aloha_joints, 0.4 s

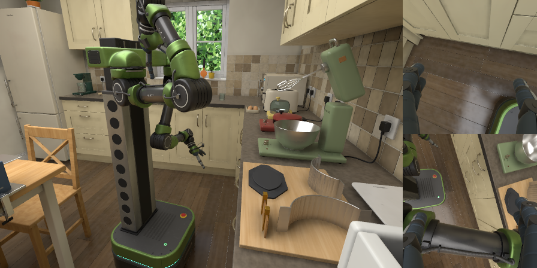R joints 24 88 131 -8 113 -33, 259 -223 1276, 32 31 -89, 95 -8 31, 126, tips 0 -75 146, 12 74 147, -12 74 147. L joints 86 -37 122 37 -102 9, 218 375 599, 47 36 -81, 32 -92 -23, 126, tips 0 75 145, 12 -74 147, -12 -74 147. Torso joints 442. Base. Camera 675 -994 1307, -31 89 -33, 94 33 1
[1.508, -0.650, 2.131, 0.640, -1.783, 0.157, 1.00, 0.000, 0.075, 0.145, 0.012, -0.074, 0.147, -0.012, -0.074, 0.147, 0.415, 1.541, 2.294, -0.132, 1.976, -0.582, 1.00, 0.000, -0.075, 0.146, 0.012, 0.074, 0.147, -0.012, 0.074, 0.147, 0.442, 0.000, 0.000, 0.000]

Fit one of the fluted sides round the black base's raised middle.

[1.508, -0.649, 2.131, 0.640, -1.783, 0.157, 1.00, 0.000, 0.075, 0.145, 0.012, -0.074, 0.147, -0.012, -0.074, 0.147, 0.415, 1.542, 2.294, -0.132, 1.976, -0.582, 1.00, 0.000, -0.075, 0.146, 0.012, 0.074, 0.147, -0.012, 0.074, 0.147, 0.442, 0.000, 0.001, 0.000]
